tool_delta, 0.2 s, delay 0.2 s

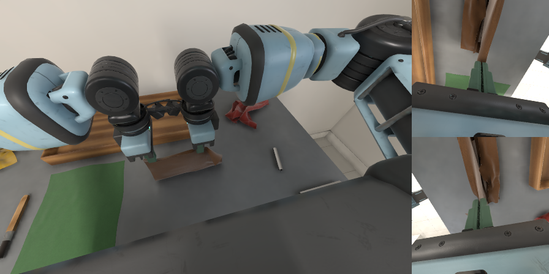R -18 351 242, 0 100 -1, -24 1 97, 2. L -142 350 212, 0 100 -1, 24 -1 -97, 2. Base. Head -14 52. Camera 499, 0 78 62, 100 0 0

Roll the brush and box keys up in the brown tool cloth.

R499531504505500500501 L502469504495500501502
